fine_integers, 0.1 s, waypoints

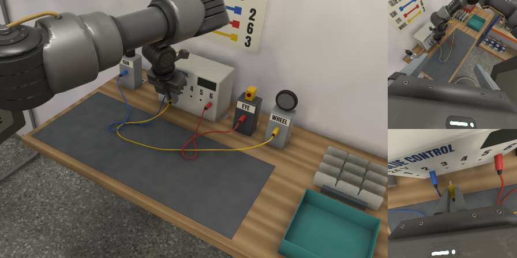R 628 -258 932, 37 -5 -93, -13 -99 0, 13. L 331 3 1368, 30 -69 -66, -95 -30 -12, 110. Base. Camera -284 -674 1618, 73 27 -63, 39 -92 6
62848,-25772,93152,30565,-1989,5933,1259,33136,282,136799,20196,-15636,10143,11000,0,0,0

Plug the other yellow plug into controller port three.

62862,-25758,93131,30546,-2012,5917,0,33118,258,136817,20196,-15634,10143,11000,20,0,6
